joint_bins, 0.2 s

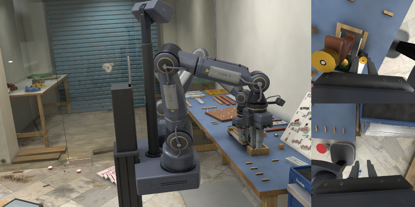R joints 12 -8 -11 107 -21 74 -27, 302 -400 1089, 0 0 -100, 16 -99 0, 23. L joints -17 41 9 100 -31 52 -32, 446 49 928, 0 0 -100, -98 -20 0, 24. Torso joints 531. Base. Camera -147 -1337 1499, 10 97 -24, 99 -12 -6

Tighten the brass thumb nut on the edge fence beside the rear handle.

128 128 128 128 128 128 128 53 118 127 114 129 139 123 179 91 128 128 128 128
